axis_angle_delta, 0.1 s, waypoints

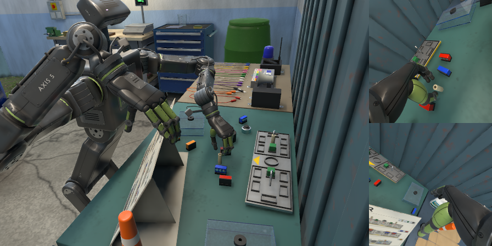R 381 -382 376, 0 0 -100, 100 0 0, 96, tips 15 -12 123, 21 106 124, 4 106 125, -13 107 122, -28 104 102. L 464 22 67, 0 0 -100, -86 51 0, 32, tips 15 -23 124, 24 -70 126, 6 -70 125, -10 -40 66, -22 -39 60. Base. Camera 617 -826 660, -29 83 -48, 95 31 -5

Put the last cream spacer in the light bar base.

right position: 0.0 0.0 0.0; rotation: -0.79 -0.61 -0.07 0.1
left position: -0.1 0.1 -3.3; rotation: -0.19 -0.78 0.59 0.5; gripper: 3.2; thumb: 0.0 0.0 0.0; index: 0.1 0.1 -0.1; middle: 0.0 0.0 -0.1; ring: 0.0 0.0 0.0; little: 0.0 0.0 0.0
base: 0.0 0.0 0.0
